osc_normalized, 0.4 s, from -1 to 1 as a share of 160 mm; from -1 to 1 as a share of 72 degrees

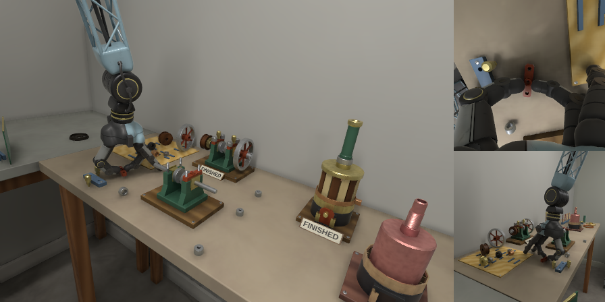R 615 97 875, 8 14 -99, 89 -45 1, 10, tips 0 -20 158, 30 109 169, 0 13 159, -30 113 167. Base. Camera 68 -464 1253, 87 35 -36, 40 -91 9

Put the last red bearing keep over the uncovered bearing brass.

[-0.030, -0.250, 0.290, -0.038, 0.002, 0.308, 1.00, 0.000, 0.000, 0.000, 0.000, 0.000, 0.000, 0.000, 0.000, 0.000, 0.000, 0.000, 0.000, 0.000, 0.000, 0.000]
